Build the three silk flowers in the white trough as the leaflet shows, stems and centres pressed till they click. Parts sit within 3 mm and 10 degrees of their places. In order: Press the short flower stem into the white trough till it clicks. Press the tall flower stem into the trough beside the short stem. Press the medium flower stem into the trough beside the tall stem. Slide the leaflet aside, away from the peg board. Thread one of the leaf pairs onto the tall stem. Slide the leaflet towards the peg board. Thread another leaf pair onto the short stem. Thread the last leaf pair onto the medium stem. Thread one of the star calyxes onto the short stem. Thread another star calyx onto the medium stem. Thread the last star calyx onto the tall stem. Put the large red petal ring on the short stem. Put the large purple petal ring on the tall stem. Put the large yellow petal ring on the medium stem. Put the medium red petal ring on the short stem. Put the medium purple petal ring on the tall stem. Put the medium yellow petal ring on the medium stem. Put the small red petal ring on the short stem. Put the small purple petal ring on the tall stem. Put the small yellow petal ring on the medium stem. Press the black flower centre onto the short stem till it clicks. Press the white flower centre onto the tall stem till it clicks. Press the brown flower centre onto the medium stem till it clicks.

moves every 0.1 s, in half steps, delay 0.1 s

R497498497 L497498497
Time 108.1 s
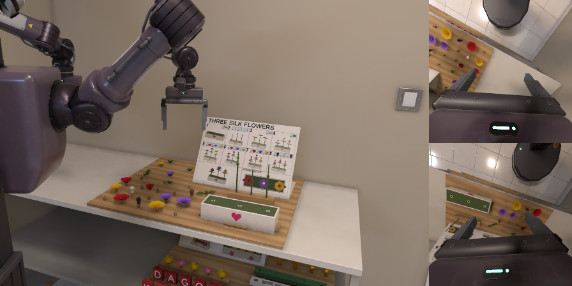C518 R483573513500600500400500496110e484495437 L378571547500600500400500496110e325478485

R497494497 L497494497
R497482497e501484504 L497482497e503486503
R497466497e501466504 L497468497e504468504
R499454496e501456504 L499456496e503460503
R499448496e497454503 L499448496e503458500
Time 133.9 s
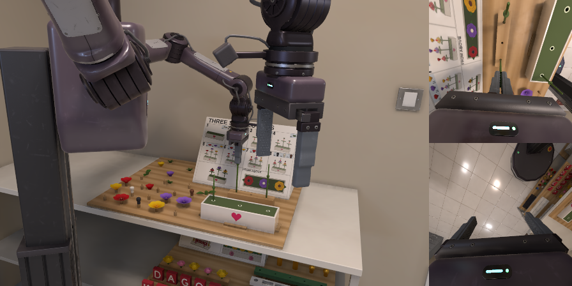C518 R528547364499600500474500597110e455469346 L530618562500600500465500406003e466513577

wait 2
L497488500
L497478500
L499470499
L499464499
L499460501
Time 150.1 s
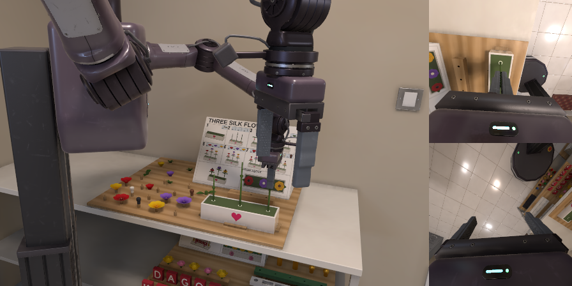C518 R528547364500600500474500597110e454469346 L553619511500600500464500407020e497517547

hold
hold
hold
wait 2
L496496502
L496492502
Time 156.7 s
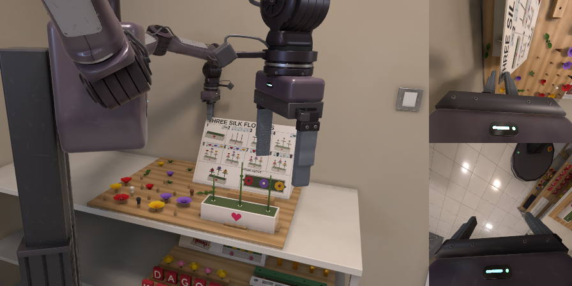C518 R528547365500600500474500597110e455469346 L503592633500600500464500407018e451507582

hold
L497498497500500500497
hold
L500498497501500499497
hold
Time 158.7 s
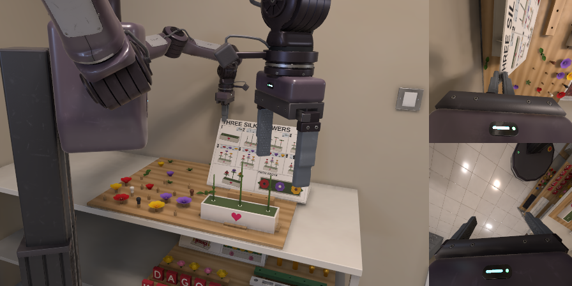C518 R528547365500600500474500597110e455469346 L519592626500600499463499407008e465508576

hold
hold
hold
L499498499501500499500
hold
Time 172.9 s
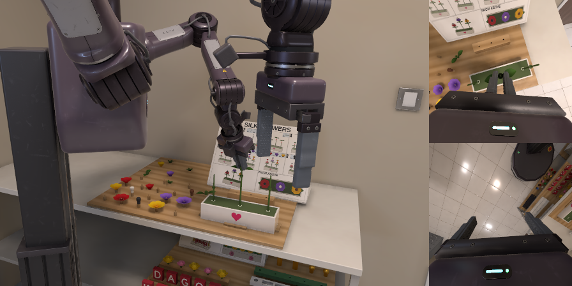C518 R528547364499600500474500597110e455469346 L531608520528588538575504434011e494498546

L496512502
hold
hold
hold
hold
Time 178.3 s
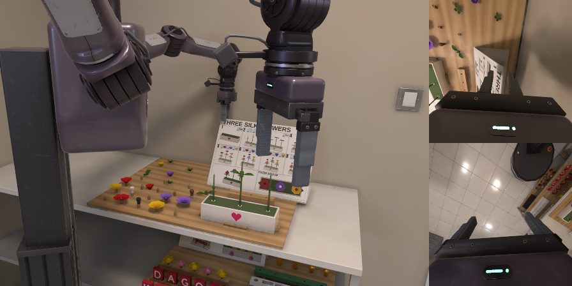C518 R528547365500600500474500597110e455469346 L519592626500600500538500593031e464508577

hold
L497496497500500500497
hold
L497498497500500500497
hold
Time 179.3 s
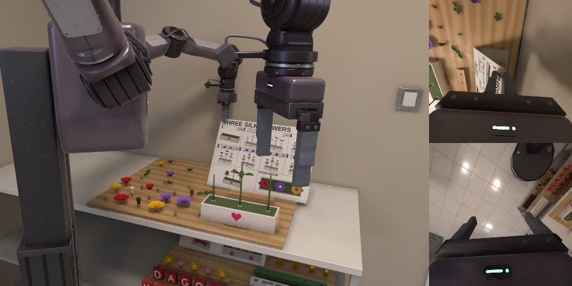C518 R528547365499600500474500597110e455469346 L519592626500600500538500593016e464508577

L496498499
L497498497500500500497
hold
L497498497500500500497
hold
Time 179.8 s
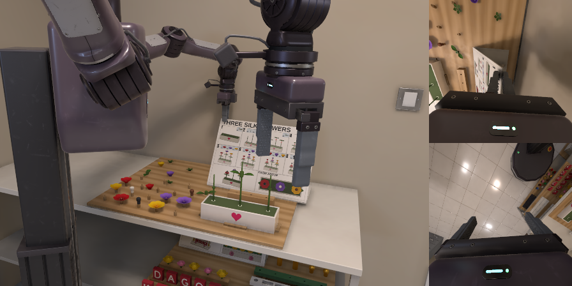C518 R528547365500600500474500597110e455469346 L519592626500600500538500593008e464508577

hold
hold
L486498503
L472500509
L458500515
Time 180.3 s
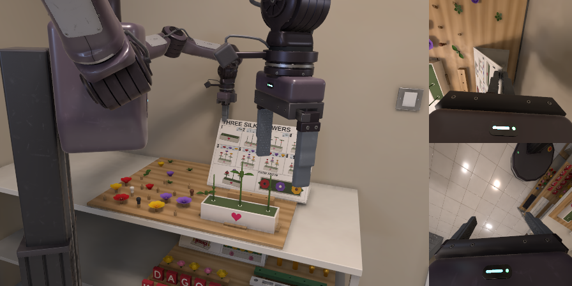C518 R528547364499600500474500597110e454469346 L518592626499600499537501593008e462508578

L449498518501500499500
L448498522
L452498521
L464498515
L476498508
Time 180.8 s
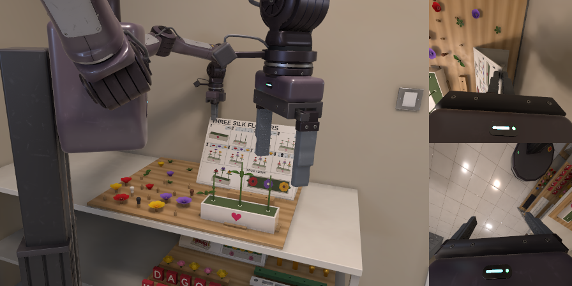C518 R528547365500600500474500597110e455469346 L505592632500600499537501593008e452507581

L489498503
L494498500501500499528
hold
hold
hold
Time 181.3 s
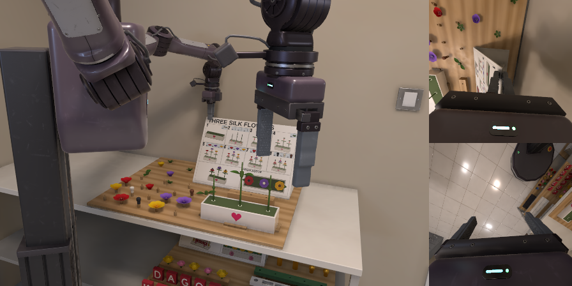C518 R528547365500600500474500597110e455469346 L503592632500600499537501593009e451507582

hold
hold
hold
hold
hold
L499480499
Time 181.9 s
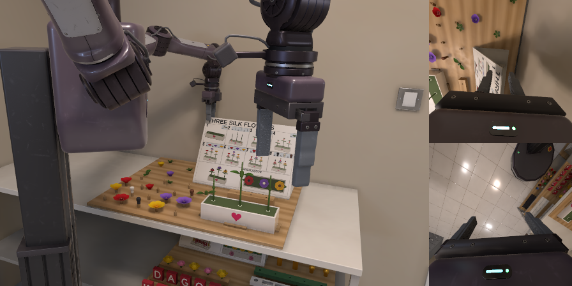C518 R528547365500600500474500597110e455469346 L503591633500600500537500593036e451507582

L497460497500500500497
L498448493
L500448489500498500500
L508466469
L516490446500498500500e479488502
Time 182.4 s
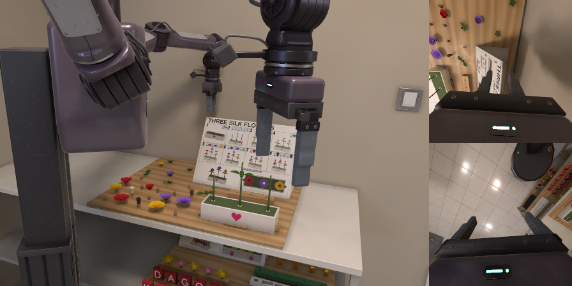C518 R528547365500600500474500597110e455469346 L505581628500600500536500593036e449503582

L520516427500496500500
L524536417500496500500
L524552417500496500497
L524562420500496500500
L522564422499496499500
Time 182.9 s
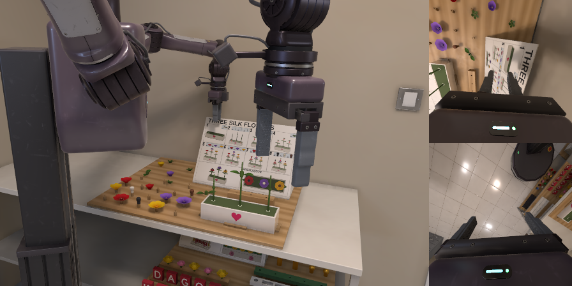C518 R528547364500600500474500597110e455469346 L512594606500600501532500595030e444506583

L522562422499496499500e518508498
L522562422499496499500e525508497
L522562422499496499500e531520497
L522564422500496500497e534532496
L524562423e541526492
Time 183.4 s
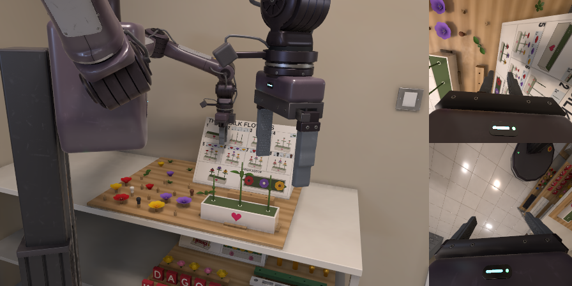C518 R528547364500600500474500597110e455469346 L518610587500600500529500596030e450511583

L522562425499496499500
L522562425
L521558429500496500500
L517550439
L513536454500498497500
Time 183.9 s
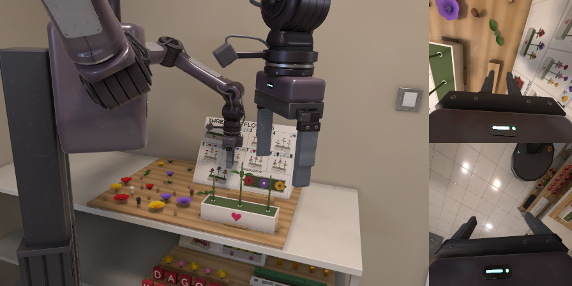C518 R528547364500600500474500597110e455469346 L524627567499600500526500597027e463518579

L508522472
L501510487
hold
L497498500
hold
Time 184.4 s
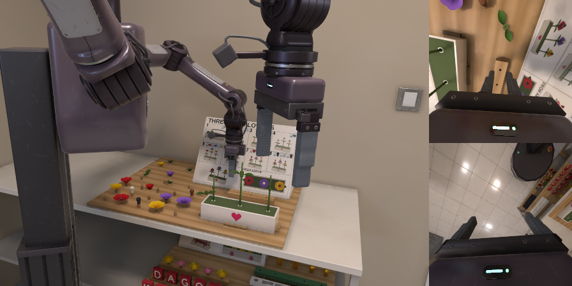C518 R528547364500600500474500597110e455469346 L525630563500600500525500597027e465520578

B500500501
B502498508
B505494521
B508490535
B511487547
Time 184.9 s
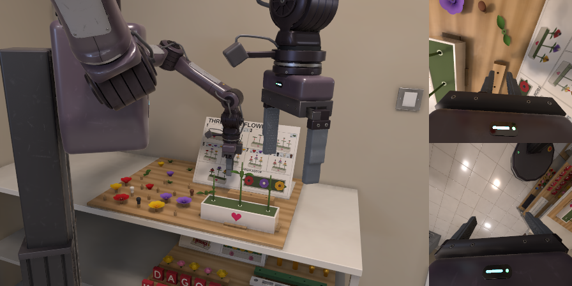C518 R535547369500600500468500595110e464469346 L521630567501600500519500598027e460520578

B514485558
B516483565
B517482569
B517482570
B516482568
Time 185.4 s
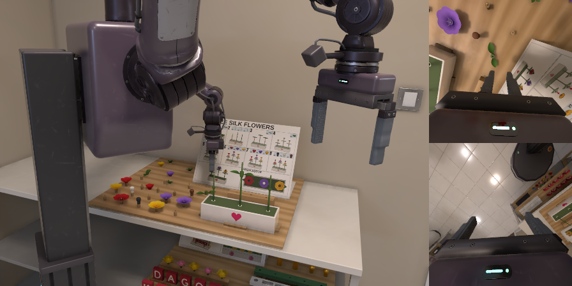C518 R564547392499600500445500584110e500469352 L501630580500600500494500600027e438520575

B515484562
B513486553
B510489542
B507492529
B504496515
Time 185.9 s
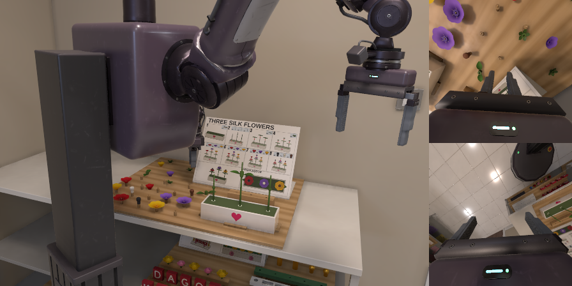C518 R582547413499600500431500572110e526469362 L484630586500600500475500597027e423520570

hold
hold
hold
hold
hold
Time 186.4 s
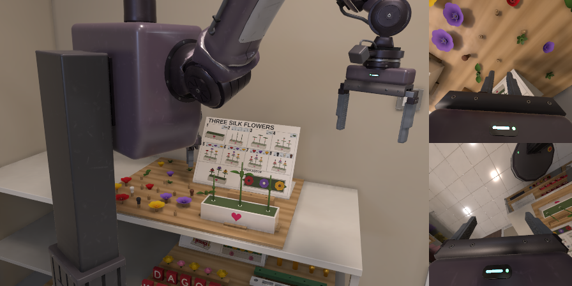C518 R581547414500600500430500572110e526469362 L483630586500600500475500597027e423520570

L501500497
L505502494
L510510486
L519518480
L530526470
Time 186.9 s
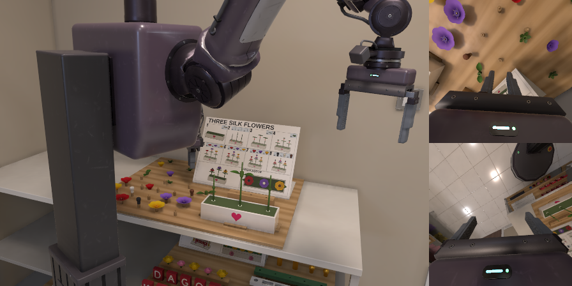C518 R582547414500600500430500572110e527469362 L486633584500600500475500597027e426521570

L540534460
L545540455
L545538457
L539532463500498500500e550518491
L529524470
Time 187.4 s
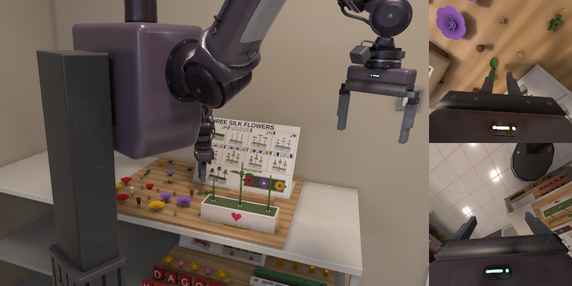C518 R582547414500600500430500572110e527469362 L499644572500600500474500597027e439528568

L515514481
L508508491
hold
hold
hold
L497498499
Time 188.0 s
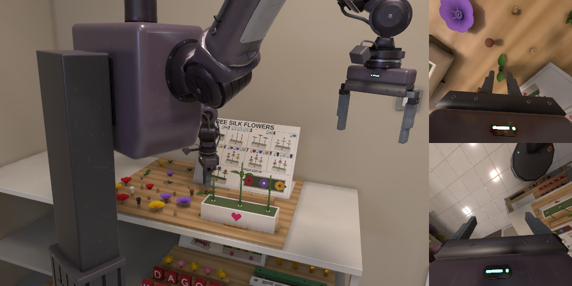C518 R582547414500600500430500572110e527469362 L501646570500600500474500597027e442530568

hold
L496498501
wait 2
L498500501
hold
L497500499500500500497
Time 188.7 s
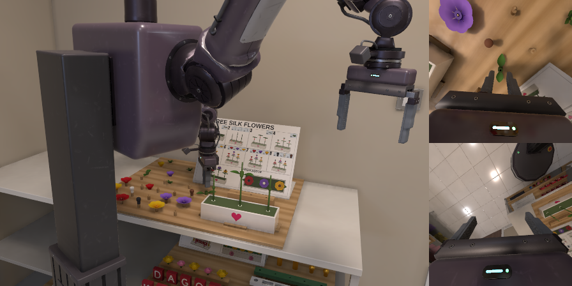C518 R582547414500600500430500572110e527469362 L501646571500600500474500597027e442530568

L497510499500500500496
L498522501
L498530501
L500532500500500500497
L498528501
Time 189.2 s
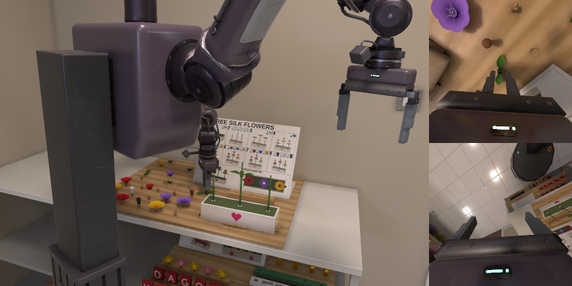C518 R582547414500600500430500572110e527469362 L501652571499600500474500597020e444534566

L498520501
hold
L497500499
L497498499499500498497
L498500501499500498496
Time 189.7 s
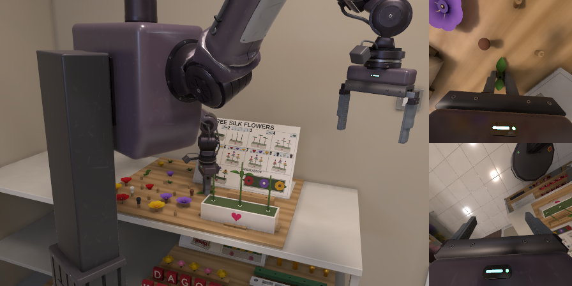C518 R582547414500600500430500572110e527469362 L501655571500600500474500597017e445535566

hold
L499498498500500500497
hold
L497498499500500500497
hold
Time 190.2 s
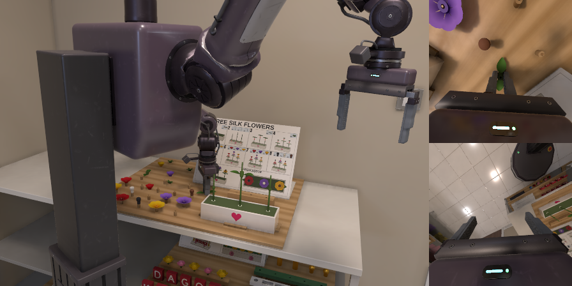C518 R582547414500600500430500572110e527469362 L501655571500600500474500597012e445535566

hold
hold
hold
L498496501
L500492500
L503482495500502500500
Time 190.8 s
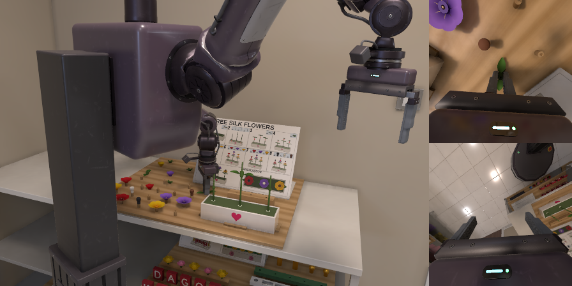C518 R582547414500600500430500572110e527469362 L501654571500600500474500597011e445535566

L505472490500506500500
L513458481500510500500
L521446473500514500500e513468502
L528434462500520500500e517460501
L531424451500524500500e521460500
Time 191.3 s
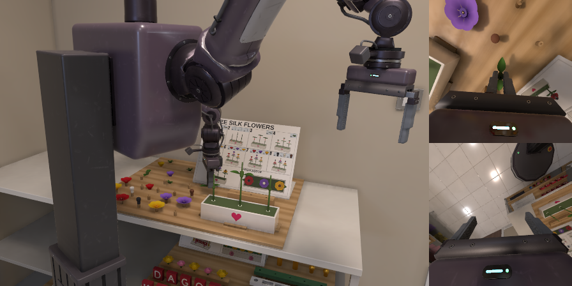C518 R582547414500600500430500572110e526469362 L506641565500600500486500599011e446527567

L530418441500528500500
L524416436500532500500
L515416433500532500500
R496498499 L503418430498532501500
L496424432498530501500e512456492
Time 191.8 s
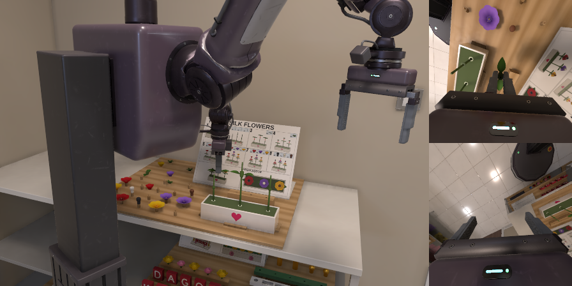C518 R582547414499600500430500572110e526470363 L512618547500600500515500599011e448516567

L489434438501526502500
L486448448501522502500
L485464459500516500500
L487478473498512501500
L491490484498508501500
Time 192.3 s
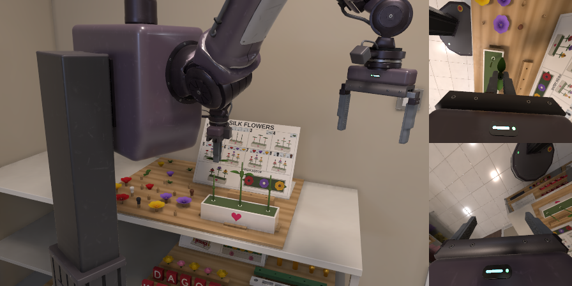C518 R582547414499600500430500572110e526470363 L509605534500600500534500594011e449508565

L495498491
hold
L497502499
hold
hold
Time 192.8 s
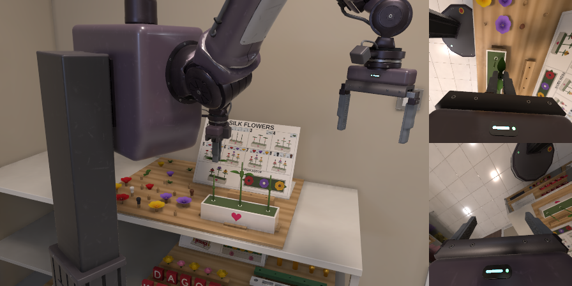C518 R582547414499600500430500572110e526470363 L509606532499600500535501594011e449508565

hold
hold
hold
L496498501
hold
L496500501
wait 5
L494508487
L490520476
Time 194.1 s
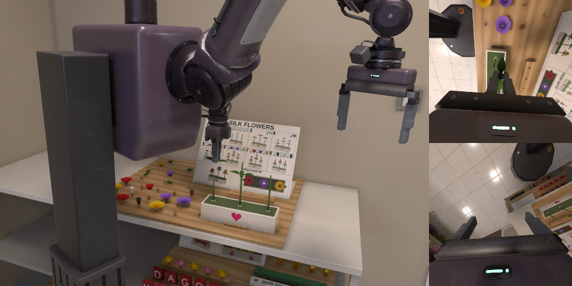C518 R582547414499600500430500572110e526470363 L508606532499600500535501594011e450509565

L491532478
L493538485
L496532493
L496522499
L496514501
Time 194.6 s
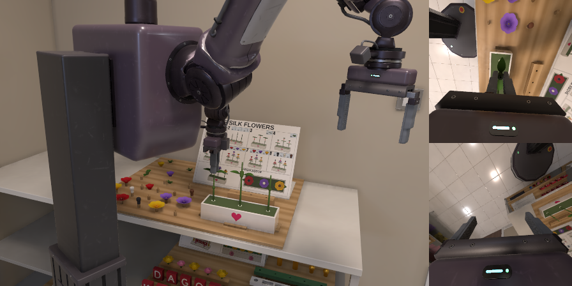C518 R582547414499600500430500572110e526470363 L507615528499600500535500594011e452514565

L497510499
L497506499
hold
hold
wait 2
L496510501
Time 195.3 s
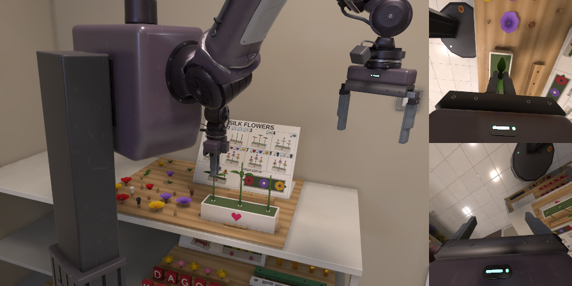C518 R582547414499600500430500572110e526470363 L507617528499600500535501594011e453515565

L496524501e510506497
L497534499
L498536501
L498532501
L497524499499500498512
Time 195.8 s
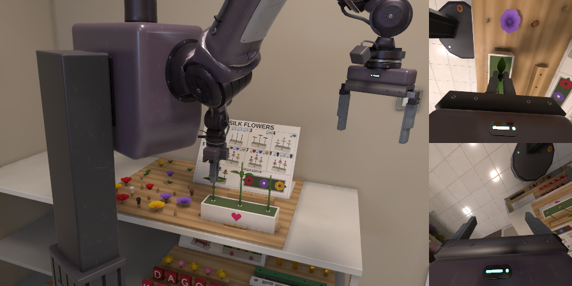C518 R582547414499600500430500572110e527469362 L507624528499600500535501594011e455519564

L496514499
L496504501
hold
hold
hold
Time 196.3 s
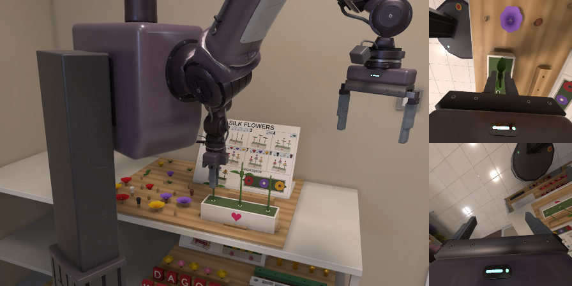C518 R582547414499600500430500572110e526469362 L507627528500600499535501594023e455520564

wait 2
L497496499
L497492499
L498482501
L498472501
L494462502500502500500
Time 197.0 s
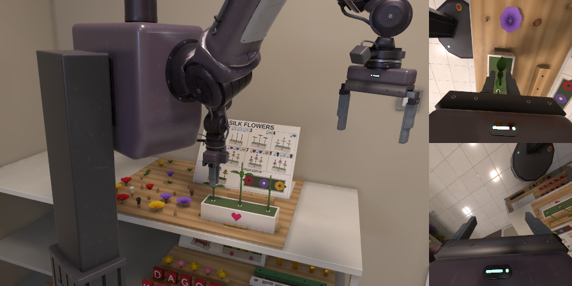C518 R582547414499600500430500572110e527469362 L507624528500600499535501594023e454518565

L490456507500504500504
L483458518500506500500
L473462529500510500500
L461472543500516500500e449474511
L451484557500522500500e440478510
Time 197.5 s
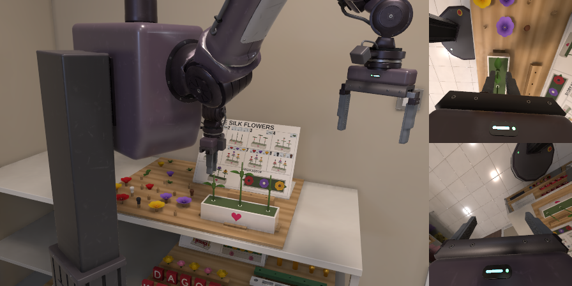C518 R582547414499600500430500572110e527469362 L502613535500600500543500590027e444511567

L441496568500526500500
L435504574500528500500
L432508579500530500500
L430514580500532500500
L430522580502534499500e421520495
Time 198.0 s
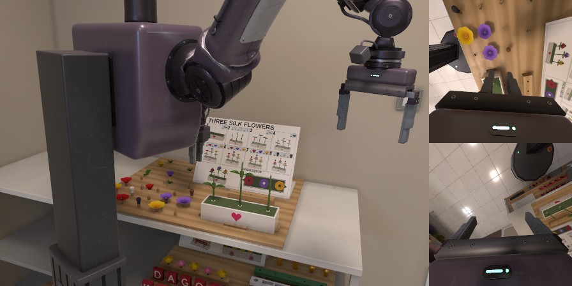C518 R582547414499600500430500572110e527469362 L485615556500600499567501575027e420511569

L432526579502534499500e431528492
L434530579500536500500e438530490
L434536579500536500500e448528489
L436538576502534499500e457526488
L436538576502534499500
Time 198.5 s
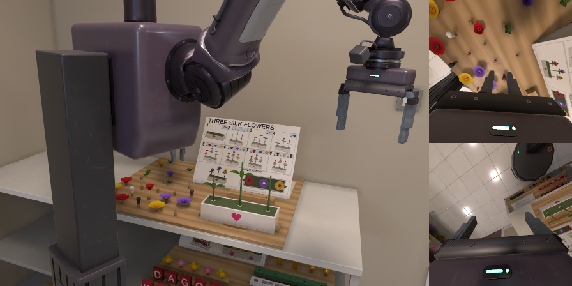C518 R582547414500600500430500572110e527469363 L466624578500600499587500549027e403518566

L435538574502534499500
L435538574502534499500e486520494
L435538574500534500500
L436538576500534500500
L439536575502532499500
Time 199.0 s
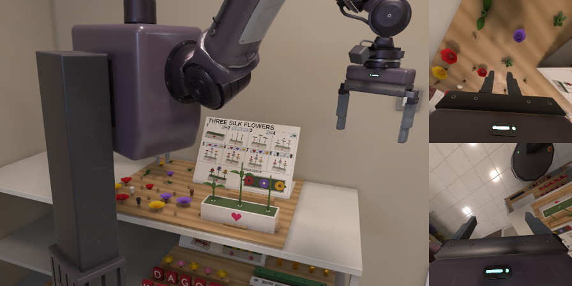C518 R581547414500600500430500572110e526470363 L450634598500600499598500521027e399523564

L441536573502532499500
L445534565502530499500
L451528557502526499500
L461520543502520499500
L474514531502514499500e518522503
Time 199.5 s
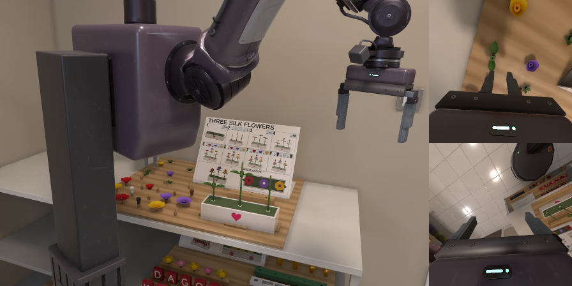C518 R582547414500600500430500572110e526470363 L435644616500600499600500493027e405527566

L483508518503508501500e511520501
L490504507500504500500e508512500
L496500501500502500500
L499498498
hold
